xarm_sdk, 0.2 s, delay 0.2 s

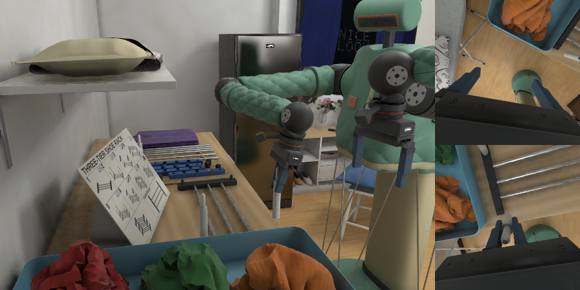R 633 293 166, 24 -1 -97, -5 -100 0, 20. L 529 563 305, 0 0 -100, 13 -99 0, 110. Base. Camera 1060 1152 590, -27 -92 -30, -96 28 -1
right.set_servo_cartesian([632.6, 292.6, 166.5, -180.0, -14.2, -3.1])
right.set_gripper_position(157)
left.set_servo_cartesian([528.8, 563.1, 305.1, 179.9, 0.1, 7.2])
left.set_gripper_position(850)
base.move(0.0, 0.0, 0.0)

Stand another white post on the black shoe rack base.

right.set_servo_cartesian([630.6, 295.0, 167.0, -179.8, -14.1, -3.0])
right.set_gripper_position(0)
left.set_servo_cartesian([528.9, 562.3, 305.3, 179.9, 0.1, 7.2])
